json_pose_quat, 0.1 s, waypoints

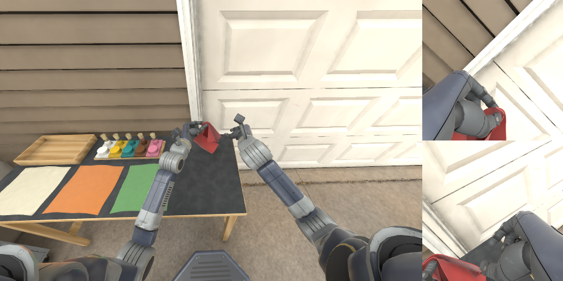R 559 -100 259, 61 55 -57, 67 -74 0, 15, tips 15 26 124, 15 67 126, 6 43 75, -10 40 66, -22 39 60. L 614 8 262, 53 -84 -9, -84 -54 0, 0, tips 14 -39 124, 16 -53 125, 7 -45 63, -10 -43 56, -22 -42 51. Base. Camera 114 -4 672, 70 -3 -72, -4 -100 0
{"right": {"position": [0.559, -0.100, 0.259], "rotation": [0.166, -0.827, -0.320, -0.431], "gripper": 0.015, "thumb": [0.015, 0.026, 0.124], "index": [0.015, 0.067, 0.126], "middle": [0.006, 0.043, 0.075], "ring": [-0.010, 0.040, 0.066], "little": [-0.022, 0.039, 0.060]}, "left": {"position": [0.614, 0.008, 0.262], "rotation": [0.324, 0.647, -0.357, 0.591], "gripper": 0.000, "thumb": [0.014, -0.039, 0.124], "index": [0.016, -0.053, 0.125], "middle": [0.007, -0.045, 0.063], "ring": [-0.010, -0.043, 0.056], "little": [-0.022, -0.042, 0.051]}, "base": [0.000, 0.000, 0.000]}

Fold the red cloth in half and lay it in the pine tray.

{"right": {"position": [0.559, -0.101, 0.260], "rotation": [0.168, -0.828, -0.320, -0.429], "gripper": 0.014, "thumb": [0.014, 0.027, 0.124], "index": [0.015, 0.067, 0.125], "little": [-0.021, 0.039, 0.059]}, "left": {"position": [0.613, 0.007, 0.262], "rotation": [0.328, 0.644, -0.362, 0.589], "thumb": [0.016, -0.050, 0.119], "index": [0.018, -0.044, 0.121], "ring": [-0.010, -0.042, 0.057], "little": [-0.021, -0.042, 0.051]}, "base": [0.000, -0.001, 0.000]}
